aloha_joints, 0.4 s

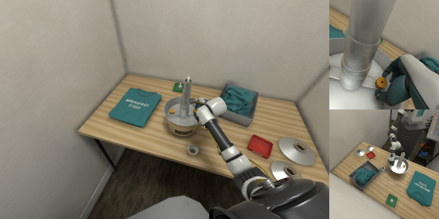R joints 8 30 95 13 -58 42, 525 -429 145, 25 13 -96, 83 -54 14, 20, tips 15 22 124, 15 71 125, 7 43 73, -10 41 64, -21 40 57. Torso joints 446. Base. Head -23 46. Camera 65 -37 750, 64 -27 -72, -39 -92 0
[0.147, 0.518, 1.652, 0.227, -1.019, 0.737, 0.20, 0.015, 0.022, 0.124, 0.015, 0.071, 0.125, 0.007, 0.043, 0.073, -0.010, 0.041, 0.064, -0.021, 0.040, 0.057, 0.446, 0.000, 0.000, 0.000, -0.399, 0.799]

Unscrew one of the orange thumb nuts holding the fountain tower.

[0.270, 0.241, 1.507, -0.455, -1.287, 1.443, 0.13, 0.015, 0.027, 0.124, 0.015, 0.066, 0.125, 0.006, 0.044, 0.075, -0.010, 0.041, 0.066, -0.021, 0.039, 0.060, 0.446, 0.000, 0.000, 0.000, -0.397, 0.799]
